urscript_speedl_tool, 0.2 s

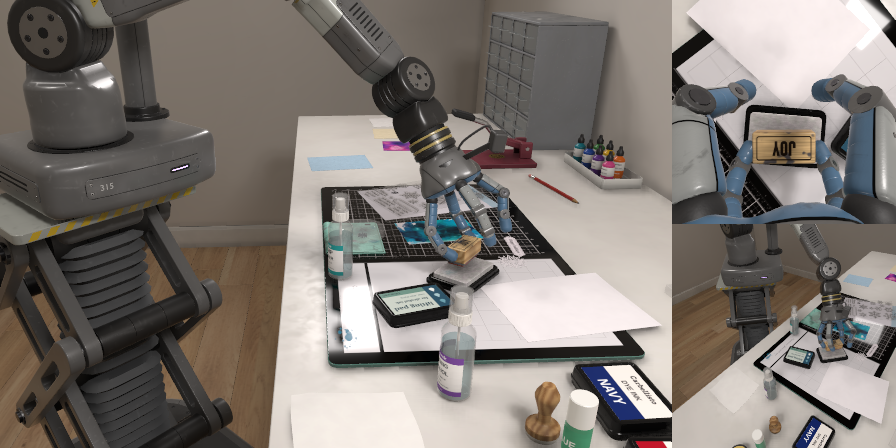R 194 335 753, 45 83 -34, -89 39 -23, 68, tips 0 -38 123, 37 0 123, 0 44 124, -44 0 123. Camera 408, 0 38 92, 100 1 0

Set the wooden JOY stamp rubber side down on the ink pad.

speedl(in_tool([-0.014, 0.010, 0.040, 0.00, 0.00, 0.00]), a=5)
rq_move(146)
set_thumb([0.000, 0.000, 0.000])
set_index([0.000, 0.000, 0.000])
set_middle([0.000, 0.000, 0.000])
set_ring([0.000, 0.000, 0.000])
